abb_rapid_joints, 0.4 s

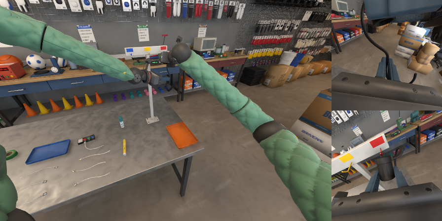R joints 73 11 -54 99 -151 68 50, 892 200 479, 79 51 -34, 48 -86 -17, 38. L joints -44 136 30 112 -66 -18 -1, 865 186 383, 69 -68 -25, -70 -71 0, 7. Torso joints 699. Camera 152 24 655, 80 19 -57, 23 -97 0
T_ROB_R: MoveAbsJ [72.8,10.8,-54.2,98.5,-150.7,68.0,49.9], vmax, fine, tool0;
T_ROB_R: g_MoveTo 38.3;
T_ROB_L: MoveAbsJ [-44.3,136.5,29.9,112.1,-65.6,-17.5,-0.8], vmax, fine, tool0;
T_ROB_L: g_MoveTo 7.2;
Set_torso [698.7];

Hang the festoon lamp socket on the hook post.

T_ROB_R: MoveAbsJ [72.2,10.8,-54.2,98.6,-152.2,66.5,50.3], vmax, fine, tool0;
T_ROB_R: g_MoveTo 32.2;
T_ROB_L: g_MoveTo 4.4;
